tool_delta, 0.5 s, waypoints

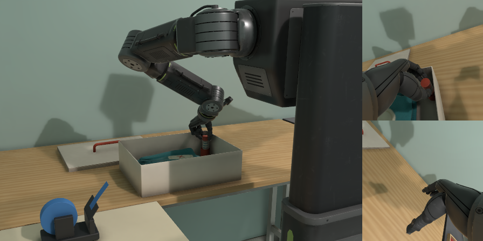R 354 251 1454, 0 100 0, -54 0 84, 81, tips 12 -11 103, 17 85 105, 3 89 105, -11 91 102, -23 88 86. L 88 402 1329, 24 94 24, 69 0 -72, 26, tips 12 -20 104, 20 -58 105, 5 -59 105, -8 -34 55, -18 -33 50. Base. Camera 492, 0 25 97, 100 0 0

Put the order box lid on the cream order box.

Rt501500500i500504498m500500500r500500500l500500500 L510495452500500500501t500500500i500500500m500500499r500500500l501500499 B500500500
